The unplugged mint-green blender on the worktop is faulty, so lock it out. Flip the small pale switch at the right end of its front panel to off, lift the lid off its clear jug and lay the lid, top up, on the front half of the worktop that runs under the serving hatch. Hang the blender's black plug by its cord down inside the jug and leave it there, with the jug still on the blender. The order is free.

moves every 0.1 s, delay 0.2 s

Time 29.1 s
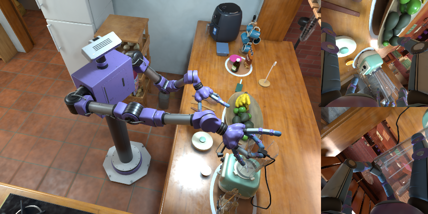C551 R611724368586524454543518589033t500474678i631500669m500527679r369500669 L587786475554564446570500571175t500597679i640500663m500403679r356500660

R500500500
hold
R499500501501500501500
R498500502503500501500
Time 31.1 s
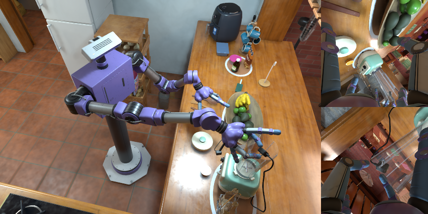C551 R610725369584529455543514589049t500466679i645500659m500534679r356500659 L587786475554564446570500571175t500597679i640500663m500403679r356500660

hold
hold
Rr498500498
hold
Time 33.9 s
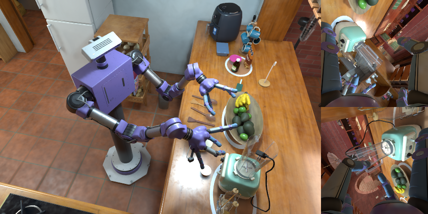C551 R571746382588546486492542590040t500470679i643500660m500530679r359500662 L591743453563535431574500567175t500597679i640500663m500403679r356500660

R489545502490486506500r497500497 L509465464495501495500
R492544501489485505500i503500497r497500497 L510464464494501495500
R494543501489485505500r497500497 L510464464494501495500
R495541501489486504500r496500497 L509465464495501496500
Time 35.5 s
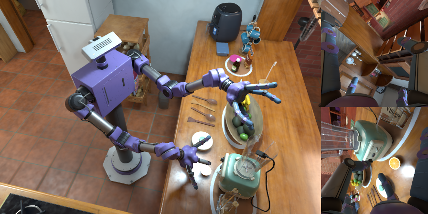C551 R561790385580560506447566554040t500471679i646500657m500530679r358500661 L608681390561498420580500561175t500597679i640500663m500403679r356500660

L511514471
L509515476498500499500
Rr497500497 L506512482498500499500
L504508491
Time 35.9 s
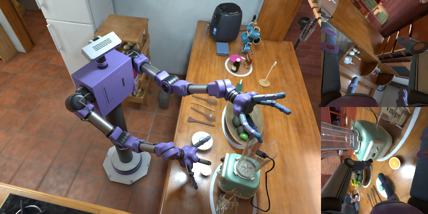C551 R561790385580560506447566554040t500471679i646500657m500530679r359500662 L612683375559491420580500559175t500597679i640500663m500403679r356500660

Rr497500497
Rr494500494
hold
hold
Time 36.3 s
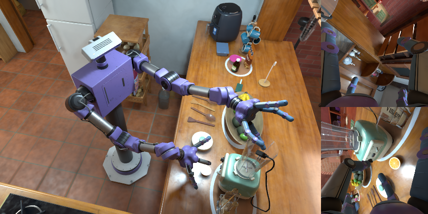C551 R561790385580560506447566554040t500471679i646500657m500530679r361500663 L614686370559489420581500559175t500597679i640500663m500403679r356500660

hold
L500507500
L501513500
L501515499
L500512500
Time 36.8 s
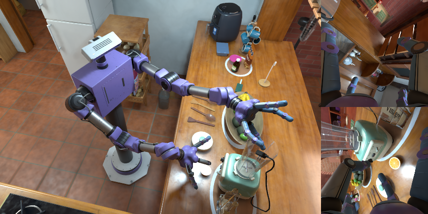C551 R561790385580560506447566554040t500471679i646500657m500530679r360500663 L614688370559490420580500559175t500597679i640500663m500403679r356500660

L500511499
L501510499
L501508499
L500507499i507500494
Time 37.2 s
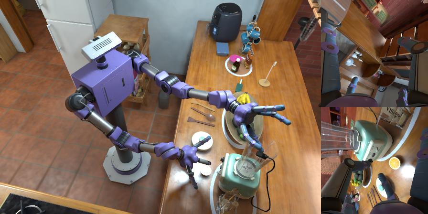C551 R561790385580560506447566554040t500471679i646500657m500530679r360500663 L614693370559489420580500559175t500597679i640500663m500403679r356500660

L501507499i507500493
L501507498i507500493
L501505499i505500494
L501504499
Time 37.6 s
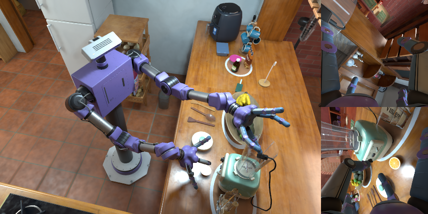C551 R561790385580560506447566554040t500471679i646500657m500530679r360500663 L614696370559490420580500559175t500597679i643500660m500403679r356500660

L501503499i506500493
L500501500i507500493
L499497501i507500492
L498493502
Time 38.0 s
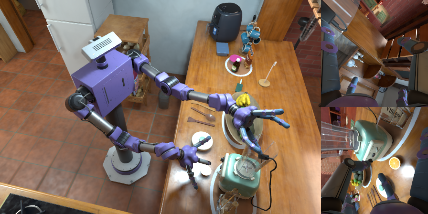C551 R561790385580560506447566554040t500471679i646500657m500530679r360500663 L615697369559490420580500559175t500597679i643500660m500403679r356500660

L497486504i503500497
L496480506i502500498
L495478508
L494480508i502500498
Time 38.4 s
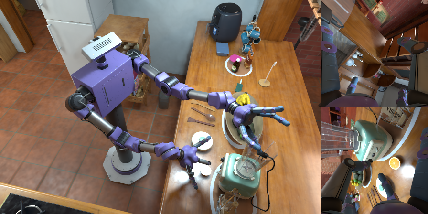C551 R561790385580560506447566554040t500471679i646500657m500530679r360500663 L614693371559489420581500559175t500597679i644500659m500403679r356500660

L496488505
hold
hold
hold
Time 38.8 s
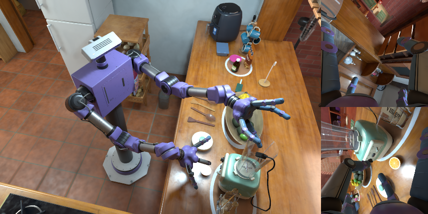C551 R561790385580560506447566554040t500471679i646500657m500530679r360500663 L612687373559490420580500559175t500597679i643500661m500403679r356500660

hold
hold
hold
hold
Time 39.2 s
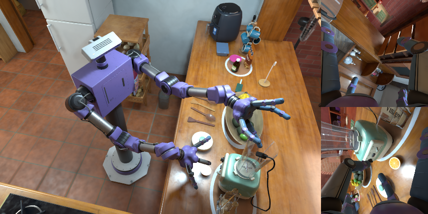C551 R561790385580560506447566554040t500471679i646500657m500530679r360500663 L612687373559489420580500559175t500597679i642500661m500403679r356500660

hold
hold
R508508498 L498493509501500501500
R517516495 L495488519503500502500
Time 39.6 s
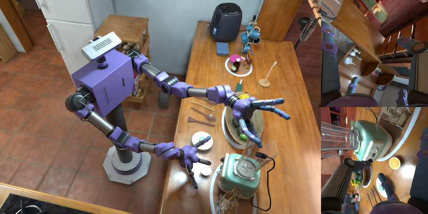C551 R561790385580560506447566554040t500471679i646500657m500530679r360500663 L612687373559489420580500559175t500597679i642500661m500403679r356500660

R523521494 L493487528504499503500
R525522492 L491492531505498504500
R525524492 L489500534505498504500
R522521493 L488510536505499504500
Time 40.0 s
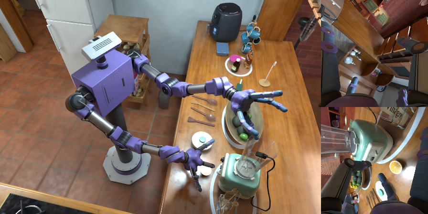C551 R568797383579560506446565554040t500471679i646500657m500530679r360500663 L610683382560495420580500560175t500597679i642500661m500403679r356500660

R515519495 L488520537506499505500
R508517497 L487526538506498505500
R503517498 L487529538506498505500
R501516499 L487530538507499506500
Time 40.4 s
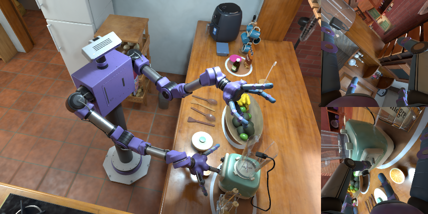C551 R576806380580560506446565554040t500471679i646500657m500530679r360500663 L604688398562505422578500562175t500597679i642500661m500403679r356500660

R500516500 L487529539507499506500
R499518500t500501499 L487529539507498505500
R500514500 L487530538507498505500
Rt500502499 L488530538507498506500
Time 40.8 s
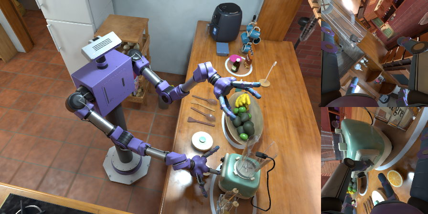C551 R577810380581559506448567553041t500469679i646500657m500530679r360500663 L598701415564516425576501565175t500597679i642500661m500403679r356500660

Rt500503499 L488530538507498506500
Rt500504499 L488530538507499506500
Rt500505499 L489528536507499506500
R501511499 L490526532506499505500
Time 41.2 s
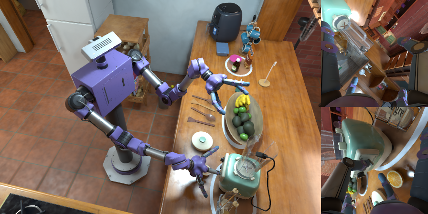C551 R577811380581558505449568553043t500467679i646500657m500530679r360500663 L592713432564527429574500567175t500597679i642500661m500403679r356500660

Rt500506499 L492520524505499504500
L496514516504499503500
Rt500506499 L499507507502500502500
Rt500507498
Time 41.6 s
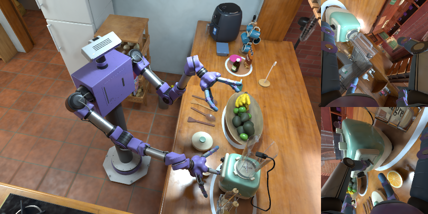C551 R577811380582558505449568553042t500468679i646500657m500530679r360500663 L588723445564536432573500569175t500597679i642500661m500403679r356500660

hold
L501501499
hold
Rt500507497
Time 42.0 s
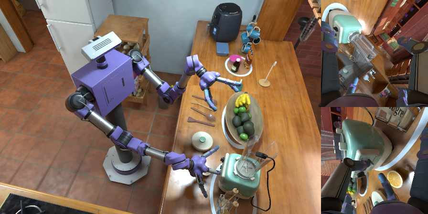C551 R577811380582558505449568553042t500469680i646500657m500530679r360500663 L587724446564537432573500568175t500597679i642500661m500403679r356500660

Rt500508497
L502502498
Rt500508497
hold
Rt500509497
hold
R496511502
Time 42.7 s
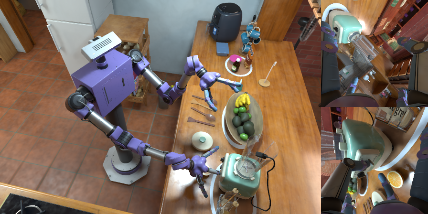C551 R577811380582558505449568553041t500469679i646500657m500530679r360500663 L588724446564537432573500568175t500597679i642500661m500403679r356500660

R487509505
R479505508t500497497m500511500
R473498508501501503500t500480498m500523500 L500500500
R469486506501502502500t500472501m500523500
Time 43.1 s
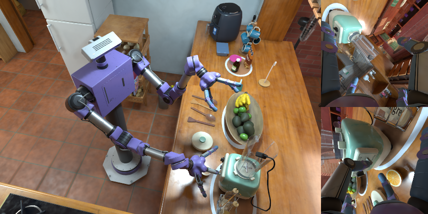C551 R574811380581558505448567553039t500471679i646500657m500530679r360500663 L588724446563537432573500568175t500597679i642500661m500403679r356500660

R465477501501503503500
R463473496501504503500
R463471494500505503500t500497501
R464472495500504503500
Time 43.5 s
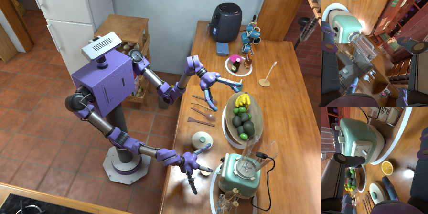C551 R561807383579561503448565555084t500448678i646500657m500552679r360500663 L588724446563537432573500568175t500597679i642500661m500403679r356500660

R467474496500504502500
R473479496500503502500
R481485497501502502500
R489491498
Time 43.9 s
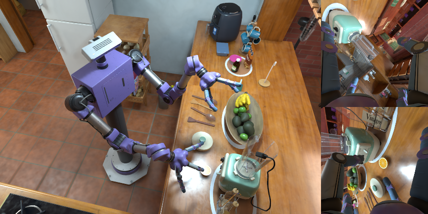C551 R546796380578563497450564559089t500445679i646500657m500554679r360500663 L588724446563537432573500568175t500597679i642500661m500403679r356500660

R495496500
hold
hold
hold
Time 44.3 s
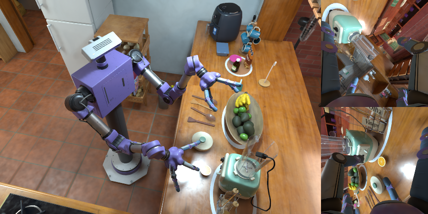C551 R540791379577564496451563560089t500445679i646500657m500554679r360500663 L588724446563537432573500568175t500597679i642500661m500403679r356500660

hold
hold
hold
hold
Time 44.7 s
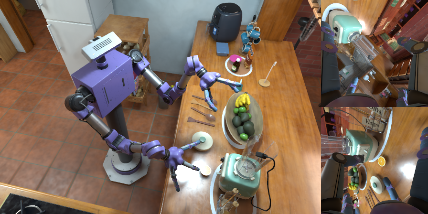C551 R540791380577564496450563560089t500445679i646500657m500554679r360500663 L588724446564537432573500568175t500597679i642500661m500403679r356500660

hold
hold
hold
hold
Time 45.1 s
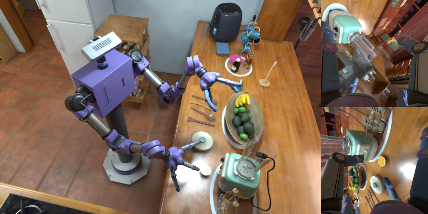C551 R540791380576564496450563560089t500445679i646500657m500554679r360500663 L588724446563537432573500568175t500597679i642500661m500403679r356500660

done
